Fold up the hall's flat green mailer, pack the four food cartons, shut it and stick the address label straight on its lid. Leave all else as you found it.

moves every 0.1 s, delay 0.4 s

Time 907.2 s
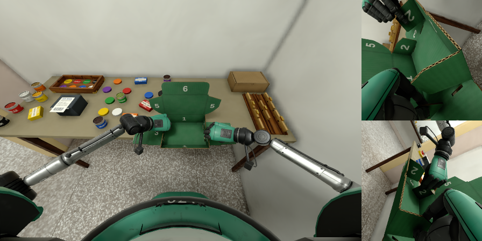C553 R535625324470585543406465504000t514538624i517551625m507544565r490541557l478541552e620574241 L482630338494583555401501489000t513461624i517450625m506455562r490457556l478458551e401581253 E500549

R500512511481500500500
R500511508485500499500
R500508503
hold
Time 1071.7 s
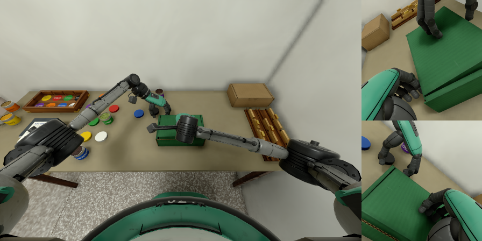C553 R504616322500600496497504600065t515508625i521587626m504589625r487587622l472588610e588580279 L476627353500599486400499490050t515486624i521421625m504421625r487420621l472418609e422572284 E500549

R500501499i500499500m499499500
hold
hold
R500503499m500499500 Li500500501
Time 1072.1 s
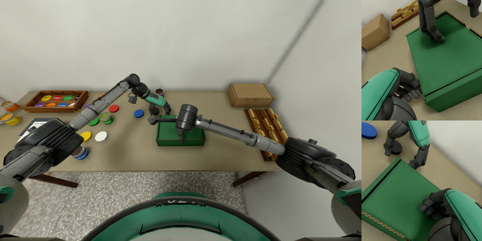C553 R504617322500599487498513599067t515506625i521588625m504588625r487588622l472590609e586580280 L475627353500599486400499490050t515486624i521420625m504421625r487420621l472418609e422572284 E500549

R500504499
R500504499
R500505499i500498500
hold
R500505499498500499500m501500500 Li500500499
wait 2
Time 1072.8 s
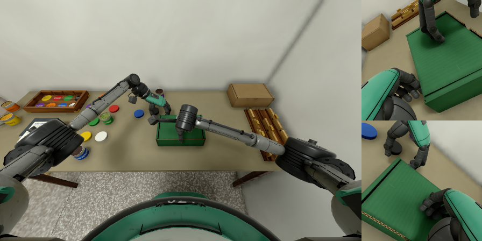C553 R504618322500599488498512599067t515506625i521587625m503587625r487588622l472590609e586580280 L475627354500599486401499490050t515486624i521421626m504421625r487420621l472418609e422572284 E500549

hold
R502488499498498500500t500504499i500494500m500495500r500495500l500493500 L500478500t500495500i500505500m500505500r500505500l500506500
R505473499498496499500 L500457500500499500500
R510474502500490500500t500504500i500494500m500495500l500494500 L498455499502496499500t500495500i500505500m500505500r500505500l500506500
R515488503500485500500t500505500m500496500r500496500 L496468498504493498500t500496500i500505500m500505500r500505500l500505500
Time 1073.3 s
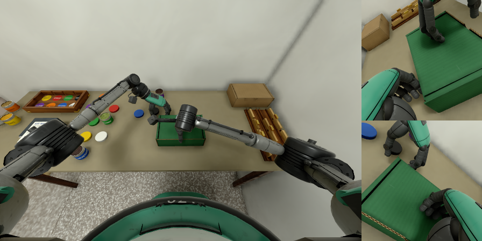C553 R504617322500599487498513599066t515506625i521587625m504587625r487588622l472589609e586580280 L476627353500599486400499490050t515486624i521421625m504421625r487420621l472418609e422572284 E500549

R519497504500482500500t500510500i500495500m500498500 L494483498506489496500t500497500
R520498505500482500500t500502500i500499500 L492493498507487494500t500497500e474504478
R519499505499482500500t500505500i500497500m500498500 L490498497508485494500t500497500i500502500
R519499504499481500500t500498500i500501500m500499500 L490498497509484494500t501489498i500506499m500503499
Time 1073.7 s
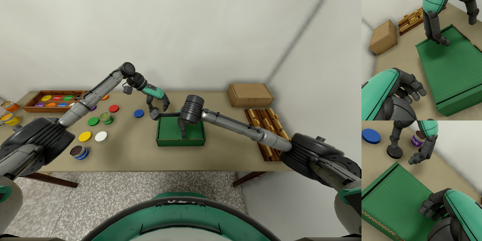C553 R508609323503599487484513598055t515511624i521580625m504581625r487582622l473582609e591577281 L475611353502599489401500485038t515480624i521427625m504427625r487426621l472425609e415569282 E500549

R519500504500481500500 L490498497509485494500t500499500i500501500m500501500
R519500504500482500500 L491499497509485494500i500499500m500499500
R520500504500482500500 L491499497509484494500
R520500504499482500500 L491499497509484494500m500499500
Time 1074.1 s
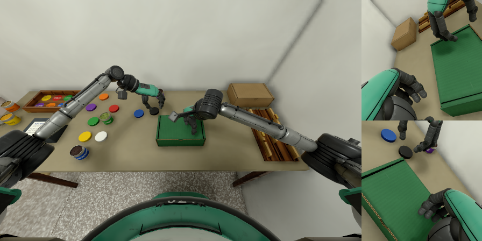C553 R516609325507599487458514590047t515516624i521577625m504579625r487580622l473582609e602572277 L471609353511599503407511464030t515475624i521431625m504430625r487429621l472427609e405571272 E500549

R520499504499482500500e516485493 L491499497509485494500i500499500
R519499504500481500500 L491500497509485494500
R519499504500481500500 L491500498509485494500
R520499504500482500500 L492499497508485494500
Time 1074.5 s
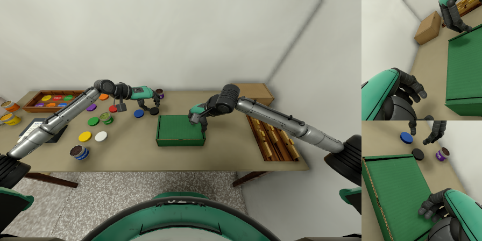C553 R526609327511599489433515573050t515514624i521579625m504579625r487580622l473582609e610567273 L467608352517596522421527444032t515476624i521430625m504429625r487429621l472427609e397572260 E500549

R520499505500482500500 L493498497509485494500
R519500505500481500500 L493499497509484494500
R519500504500481500500 L493500497509484494500
R520499504500482500500 L492499497509484494500
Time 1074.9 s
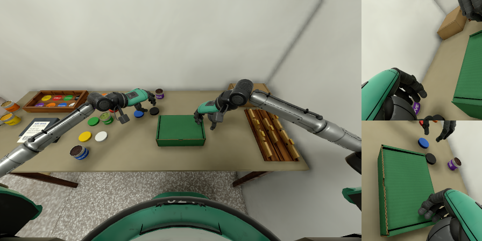C553 R533609329513599493417515554050t515514624i521579625m504579625r487580622l473582609e615561271 L464608351519592536436539434032t515476624i521430625m504429625r487429621l472427609e392572249 E500549

R520499504499482500500 L492499497509484495500
R518499503499483500500 L492500498509484495500
R511500502500489500500 L492501498508484495500
L493500498508484495500
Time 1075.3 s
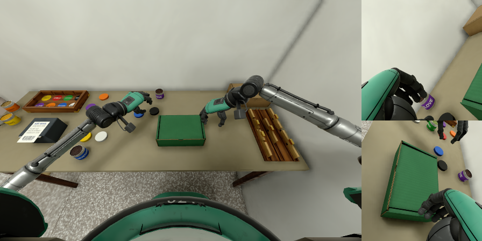C553 R542608331514599497405515527050t515514624i521579625m504579625r487580622l473582609e617559269 L460606350516583554459555427032t515476624i521430625m504429625r487429621l472427609e398583236 E500549

L493500498509484495500
L493500498509484494500
L494500498509484494500
L495500499508485495500
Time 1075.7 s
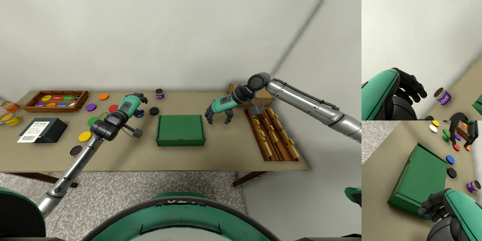C553 R546608332515599498402515514050t515514624i521579625m504579625r487580622l473582609e618558269 L457606350510575565478565427032t515476624i521430625m504429625r487429621l472427609e417597223 E500549

L497500499505491497500
hold
hold
hold
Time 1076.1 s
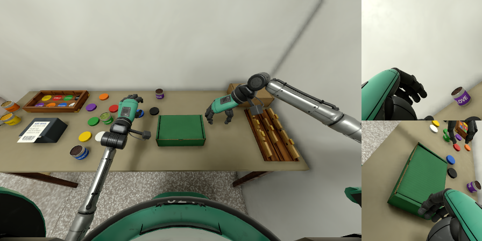C553 R546608332515599498402515514050t515514624i521579625m504579625r487580622l473582609e618558269 L453606350499566575500575434032t515476624i521430625m504429625r487429621l472427609e445603214 E500549

hold
hold
R501500500
R501500500 L500499501
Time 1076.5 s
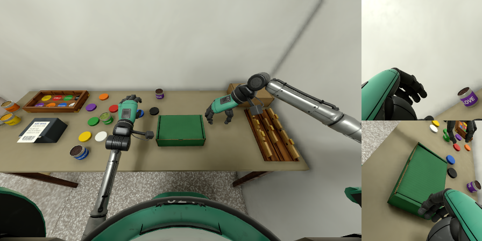C553 R546608332515599498402515514050t515514624i521579625m504579625r487580622l473582609e618558269 L453606349498565576503576435032t515476624i521430625m504429625r487429621l472427609e448603214 E500549

R501500500
L500500500
hold
hold
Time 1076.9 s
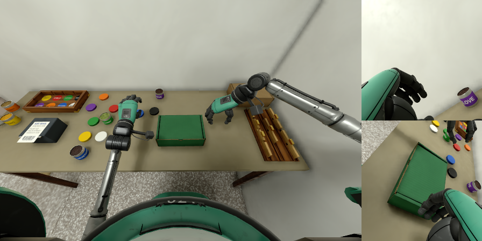C553 R546608332515599498402515514050t515514624i521579625m504579625r487580622l473582609e618558269 L453605350498565576503576435032t515476624i521430625m504429625r487429621l472427609e448603214 E500549

B499503500
B495512499
B491524498
R496498498500499499500 B488532497
B488532497
